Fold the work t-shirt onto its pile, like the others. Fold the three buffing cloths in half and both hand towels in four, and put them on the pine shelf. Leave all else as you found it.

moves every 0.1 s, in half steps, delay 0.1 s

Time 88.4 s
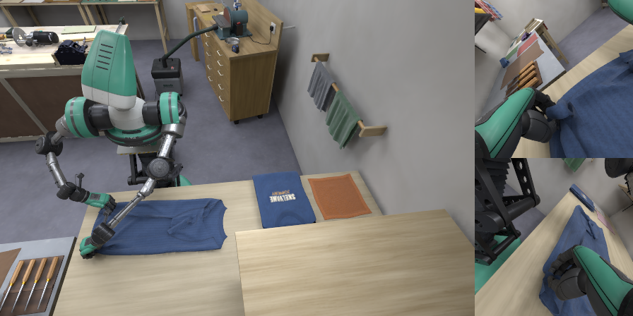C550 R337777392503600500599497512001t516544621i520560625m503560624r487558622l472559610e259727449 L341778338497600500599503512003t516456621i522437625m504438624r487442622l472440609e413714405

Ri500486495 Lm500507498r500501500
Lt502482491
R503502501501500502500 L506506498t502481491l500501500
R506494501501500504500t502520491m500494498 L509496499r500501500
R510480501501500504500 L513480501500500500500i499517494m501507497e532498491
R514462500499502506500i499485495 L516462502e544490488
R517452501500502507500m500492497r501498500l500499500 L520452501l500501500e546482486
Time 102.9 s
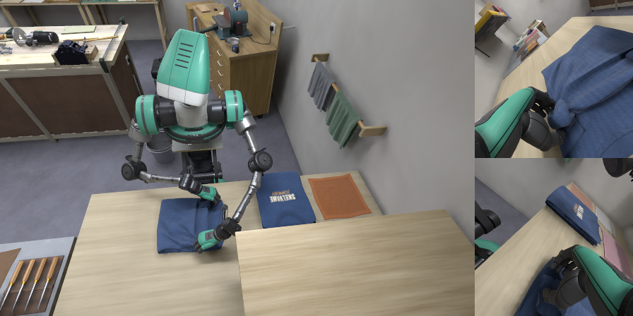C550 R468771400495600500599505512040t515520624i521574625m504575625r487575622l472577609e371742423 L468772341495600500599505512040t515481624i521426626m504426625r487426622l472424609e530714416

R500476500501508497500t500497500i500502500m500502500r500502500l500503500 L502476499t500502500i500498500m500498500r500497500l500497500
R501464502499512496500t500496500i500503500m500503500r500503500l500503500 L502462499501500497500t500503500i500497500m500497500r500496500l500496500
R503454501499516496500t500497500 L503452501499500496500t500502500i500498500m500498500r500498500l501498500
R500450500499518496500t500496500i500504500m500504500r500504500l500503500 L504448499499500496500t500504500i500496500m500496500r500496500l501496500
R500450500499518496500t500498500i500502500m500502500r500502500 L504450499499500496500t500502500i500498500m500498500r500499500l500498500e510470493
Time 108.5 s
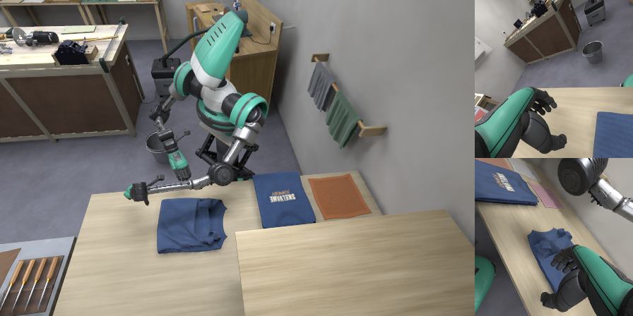C550 R437742422501600500557499418054t515512624i521581625m504581625r487581622l472583609e390723513 L392742384500600500572500430054t514487624i521419626m504419625r487419622l473416609e484705393

B498504487
hold
hold
hold
hold
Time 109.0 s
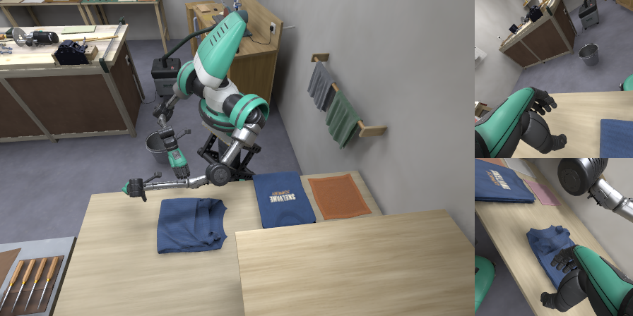C550 R436742424501600500553499415054t515512624i521581625m504581625r487581622l472583609e393723517 L389742388500600500568500427054t514487624i521419626m504419625r487419622l473416609e482705392

hold
R498500497500508500500 L505500489500496500500
R494500494500516500500i500501500m500501500r500501500l500501500 L510500479500492500500t501501500r500499500l500499500
R491500489500524500500 L515500468500488500500
R487502487503532501500t500499500l500501500 L517500460499486498500i500499500m500499500
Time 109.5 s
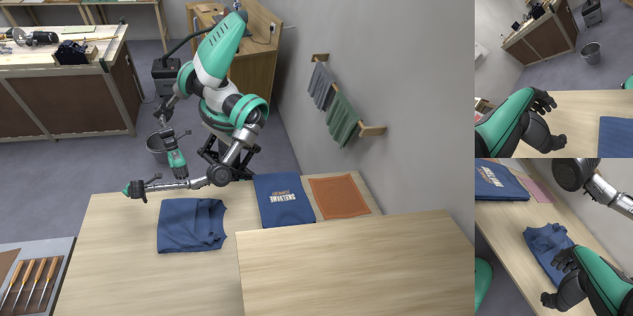C550 R435742423501600500546499411054t515512624i521581625m504581625r487582622l472584609e393724517 L390742385500600500571500430054t515488624i521419626m504419625r487418622l472416609e483705392

R486502485503536501500 L520502458499486498500t500501500r500499500
R486502485500536500500i500501500m500501500r500501500l500501500 L520502458500484500500l500499500
R486504485500536500500t500499500 L519502459500484500500
R485504484501536502500 L519504459499484498500t500501500i500499500m500499500r500499500
R485506484503534501500 L520506461499484498500
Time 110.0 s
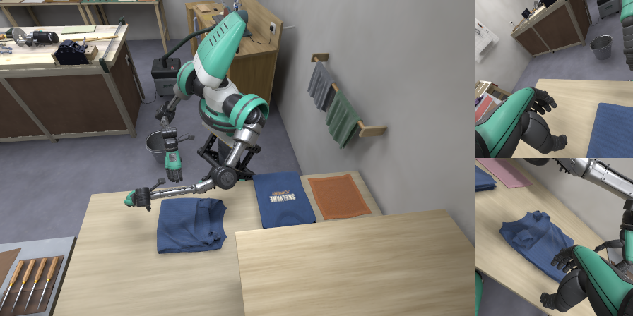C550 R430743419501600501514501401056t515511624i521582625m504583625r487583622l472585609e396726516 L395743374501600500581499441056t515489624i521418626m504418625r487417622l472414609e488706389

R485506484503534501500t500499500i500501500m500501500r500501500 L518506462499484498500t500501500
R485508484501536502500 L517506465499484498500
R486508483500536500500t500499500l500501500 L519508464500484500500t500501500i500499500m500499500r500499500l500499500
R486508483500534500500 L517508465500484500500
R485508484501534502500t500499500i500501500m500501500r501501500 L516508466499484498500t500501500
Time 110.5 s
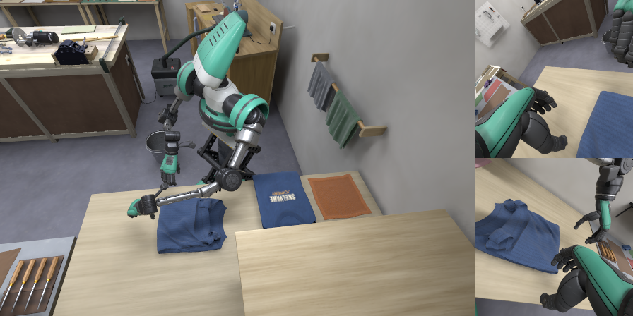C550 R426745415502600502480502402058t515510624i521583625m504583625r487584622l472586609e400728512 L401745364503600500589498454058t515490624i521417626m504417625r487416622l472414609e493706386

R483510482503536501500 L517510467499484498500
R485510481503536501500t500499500r500501500l501501500 L517510467499484498500t500501500i500499500m500499500r500499500l500499500
R485510481501534502500 L517510467497484499500
R484510479501534502500t500499500i500501500m500501500r500501500 L516510470498486501500t500501500
R482510480501536502500 L516512473500486500500
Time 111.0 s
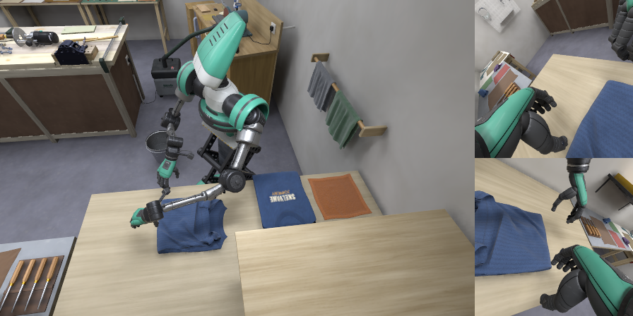C550 R422748410503600503449504414060t515509624i521584625m504584625r487585622l473588609e405730505 L405748355504600499595496468060t515491624i521416626m504416625r487415622l472412609e497707385

R483510482501536502500t500499500r500501500 L515512471499484498500t500501500i500499500m500499500r500499500
R485512481500534500500 L515512471499484498500
R484514479502534499500 L516512473499484498500
R484516479502536499500 L514516474499484498500
R484520479502536499500 L512520475501484497500
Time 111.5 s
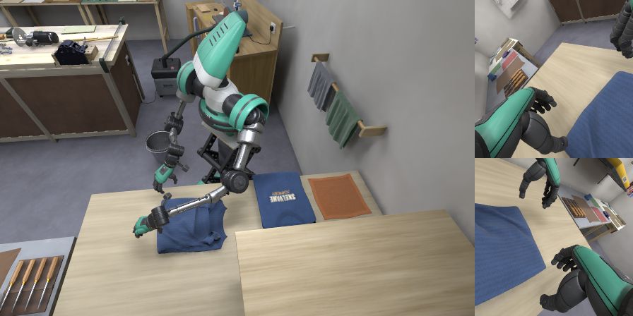C550 R417752404505600504424506436061t515509624i521585625m504585625r487586622l473588609e411731498 L409751348505600499598494482062t515491624i521415626m504415625r487414622l472412609e500708385

R481526479502534499500 L513526477501482497500
R482528476501534497500 L513528477499482498500
R482530476501536497500e515490468 L513532477499484498500
R482534476500536500500e505484468 L513534480501484497500
R482536476500534500500e500478467 L511536481501484497500
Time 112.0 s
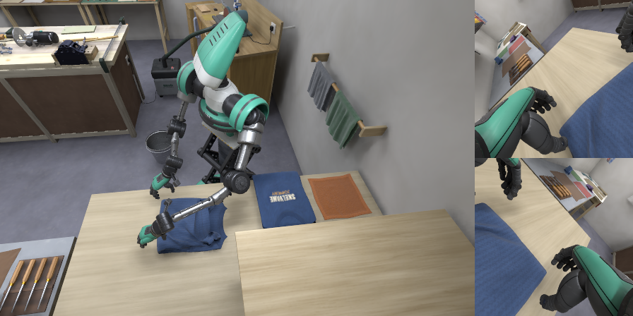C550 R412759398508600503407509465061t515509624i521585625m504585625r487586622l473588609e417729489 L413759342508600500600492498062t515491624i521415626m504415625r487414622l472412609e502709385

R483536478501532497500e501476466 L510536482499484498500
R485528481501528497500e502478470 L509530485499488498500
R490520485500520500500e502484477 L508522490499492498500
R495510492500510500500 L504510495
L501502497500498500500
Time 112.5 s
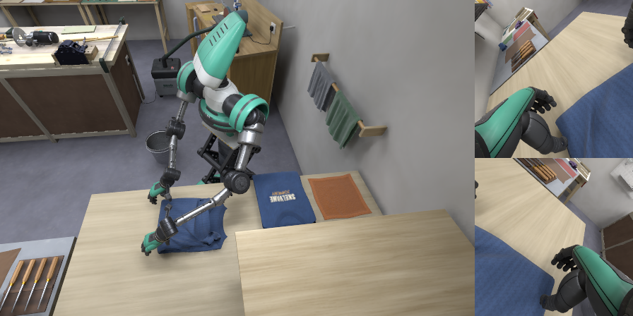C550 R409767393510600501401510489061t515509624i521585625m504585625r487586622l473588609e417723481 L415767338510600501599490510062t515491624i521415626m504415625r487414622l472412609e502711386

hold
hold
R503516505e493500507 L501514502
R504530509e487500509 L501530504
R504536509e483500511 L501536504
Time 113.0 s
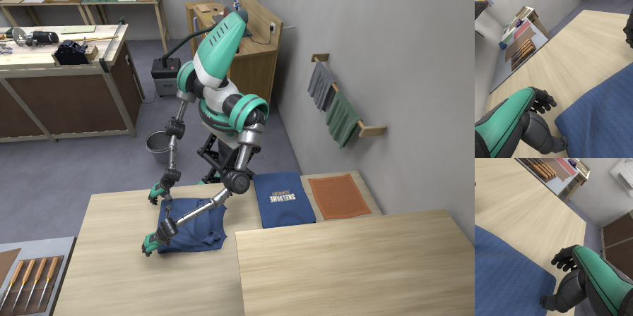C550 R409769394510599501401510490061t515509624i521585625m504585625r487586622l473588609e417723481 L415769338510600501599490510062t515491624i521415626m504415625r487414622l472412609e502711386

R505534508498500501500e486498507 L501534504
R502522506 L499522503
hold
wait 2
L500500500
R501504502 L500502500
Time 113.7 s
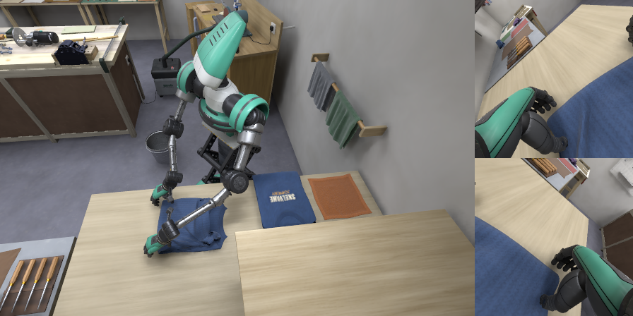C550 R409775395509600500401509490061t515509624i521585625m504585625r487586622l473588609e414723482 L415775339510600501599490510062t515491624i521415626m504415625r487414622l472412609e501713388

R503506501 L500504500
R502506499 L502506499
R502506499 L502506499
R500506500t500499500 L502506499
R501506502 L500506500
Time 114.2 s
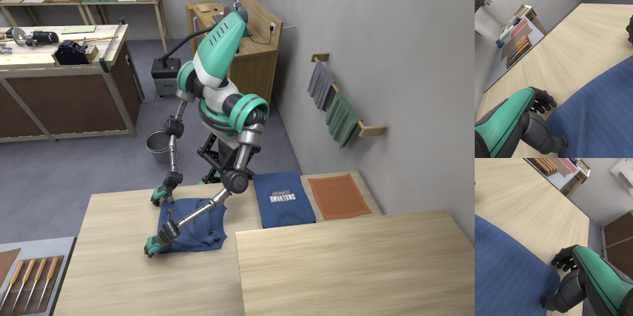C550 R410776395510600500401510490061t515509624i521585625m504585625r487586622l473588609e415723482 L415776339510600501599490510062t515491624i521415626m504415625r487414622l472412609e501713388

R501506502 L500506500
L500506500
R502504499 L500506500
R502506499 L502506499
hold
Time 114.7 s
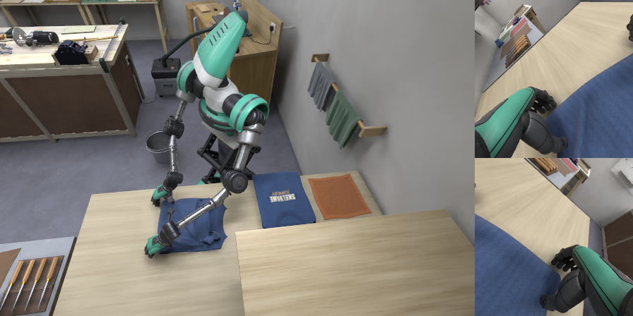C550 R410777395510600500401510490061t515509624i521585625m504585625r487586622l473588609e415723483 L415778339510600501599490510062t515491624i521415626m504415625r487414622l472412609e500713388

L500504500
L500504500
Ri499501500
Rm500501500 L502504499t501501500i499500500
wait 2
Rt500501500i500499500r500497500l500497500 Lt501500500r500503500l500503500
Rt500506500i500497500m500498500r500494500l500494500 L503506501t501494500i500503500m500502500r500506500l500506500
R503506501t501513500i500493500m500496500 Lt501486500i500507500m501504500
R504506502t502523497i500488499m500493499 L504506499t501477497i500512499m501507499
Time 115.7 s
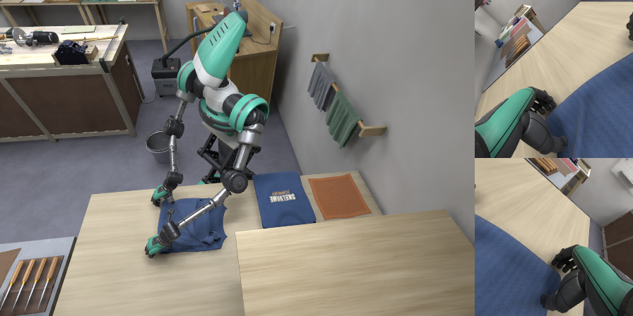C550 R410777395510599500401510490059t515510624i521583625m504585625r487582622l473583609e415723482 L416778339510600501599490510059t515490624i521415625m504416625r487418622l472417610e500713389

R503506501t502523497i500489499m500493499r500497500l500498500 L504506499t502477497i500512499m500507499r500503500l500502500
Rt502525495i500488498m500491499r500494500l500495500 Lt502476495i500512498m500509499r500506500l500506500
R498506501t501511498i500494499r500492500l500493500 L500506500t501490498i500507499r500508500l500508500
R498506501t500502500i500497500m500495500r500492500l500492500 L502506499t500501500i500502500m500505500r500509500l500508500
R500506500t500497502m500498501r500494500l500493500 Lt500504502
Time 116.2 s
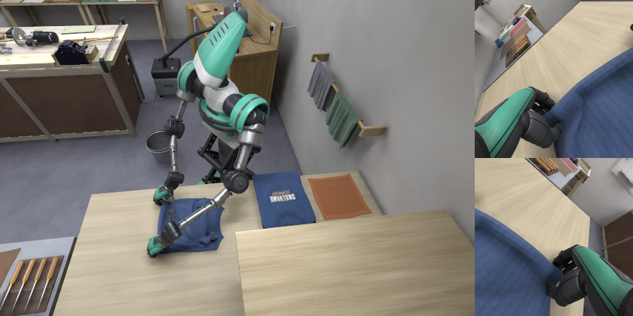C550 R411777395510599500401510490024t516532622i521570624m504573624r487573622l473576609e415723483 L417778339510600501599490510025t516468622i521430624m504426624r487427622l472425609e501714389

Rt499495502i500500501r500496500 L504506499t499505502i500499501m500501501r500502500l500501500
R503506501t500499501i500498500m500498500r500497500l500497500 Lt499507502m500501501r500498500l500498500
Rr500497500l500498500 L507508500t500501500i500501500r500502500l500502500
R504506502t500503500i500495500m500497500l500498500 L507508500t500494499i500505499m500502499l500504500
R506506501t500508498i500493499m500496499 L507508500t501486497i500509499m500504499
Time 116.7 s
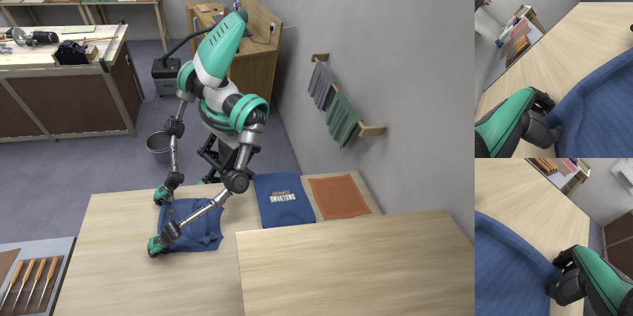C550 R411777395510600500401510490024t516532622i521570625m504571625r488567622l473569609e416723482 L417778340510600501599490510028t515471623i521429625m504428625r487430622l472428610e502714388

Rt501513496i500489498m500494499r500498500l500498500 L506508498t502480494i500512497m500506498r500502500
R503506501t501516495i500488497m500493499r500497500l500497500 L506506498t503478492i500513497m500507498r500503500l501502500
R501506502t502517494i500488497m500494499 L503506501500500500500t502480493i500511497m500507499r500504500l501503500
R500506500t502516494i500489497m500495499r500497500l500497500 L500506500m500506499
R501506502t502516493i499487496m500495498r500497500l500497500 L502506499t502484493i499511497m500506499r500503499l500503500
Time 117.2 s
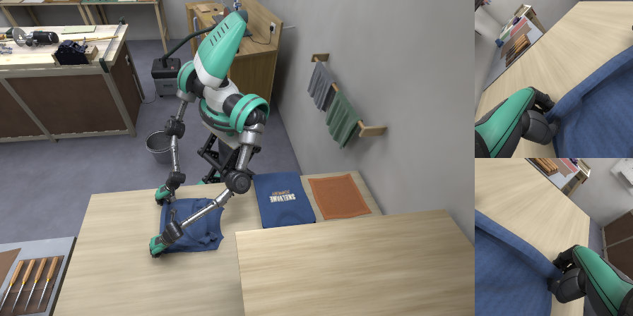C550 R413777395510600500401510490008t516540621i521563624m504564624r488563622l472566609e416724483 L418778339510600501599490510009t516459621i521437624m504434624r487435622l473433609e503714388

Rt502516494i499486496m501494499r500497500l500497500 Lt502483493i499512497m500507499r500504499l500503500
R501508502 L503508501t502482492
Rt502517493i500486496r500498500l500498500 L504508499i500512496m500507498r501503500l500502500
R503506501t502518492i499485495m500494498r500498500l500498500 Lt502481492i500513496m500507498r501503500l500502500
Rm500493498r500498500l500498500 L504506499
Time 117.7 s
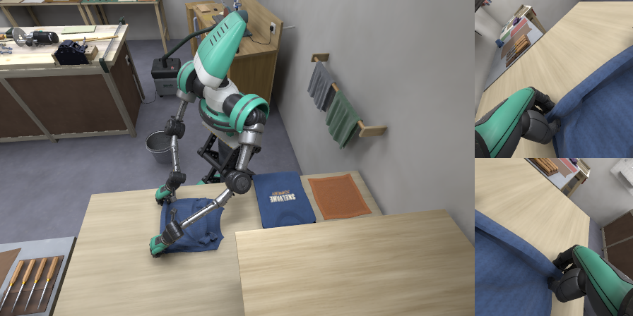C550 R413777395509600500401509490006t516542621i521563625m505562624r488560622l472562609e416724483 L418778340509600501599491510007t516459621i521438624m504436624r487438622l473437609e504715388

R503508501i499484495 L506508501r500503500
Rr500499500l500499500 Lt502480491i499514495m500507497l500502500
Rt503518492r500499500l500499500 L504508499r500503499
R501506502t503519492i499484494m500493497r500499500l500499500
Ri499483494r500499500l500499500 Lm501507498
hold
